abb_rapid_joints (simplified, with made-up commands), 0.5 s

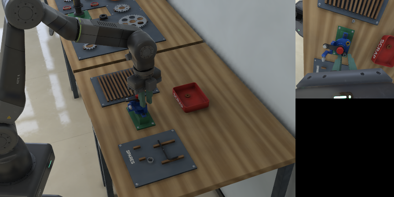R joints -28 31 81 0 68 73, 529 172 81, 0 0 -100, 71 70 0, 19. Torso joints 369. Base. Camera 662 -853 941, -9 77 -63, 100 8 -5
MoveAbsJ [-27.6,31.1,81.0,0.0,67.8,73.2], v10, fine, tool0;
g_MoveTo 18.7;
Set_torso [368.9];
Set_base [0.0,0.0,0.0];

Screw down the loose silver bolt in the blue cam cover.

MoveAbsJ [-28.3,31.7,80.1,0.1,68.2,11.7], v20, fine, tool0;
g_MoveTo 14.7;
Set_base [0.0,0.1,0.0];
